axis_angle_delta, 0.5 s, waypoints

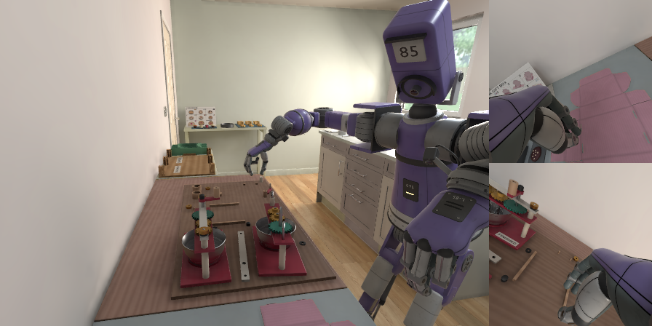R 383 -451 191, 1 0 -100, 94 -34 1, 29, tips 15 25 125, 24 69 126, 6 69 125, -10 41 65. L 521 331 274, -1 0 -100, -100 -8 1, 0, tips 14 -41 124, 24 -50 125, 6 -50 125, -10 -41 61. Base. Camera 885 516 542, -40 -87 -28, -91 42 0

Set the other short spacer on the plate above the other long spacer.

right position: -4.0 -12.3 -2.5; rotation: 0.00 0.00 -1.00 35.8; gripper: 2.9; thumb: 0.0 0.0 0.0; index: 0.0 0.0 0.0; middle: 0.0 0.0 0.0; ring: 0.0 0.0 0.0
left position: 0.0 0.0 0.0; thumb: 0.0 -0.3 -0.1; index: 0.0 0.1 0.0; middle: 0.1 0.2 -0.1; ring: 0.0 0.0 0.0
base: 0.0 0.0 0.0
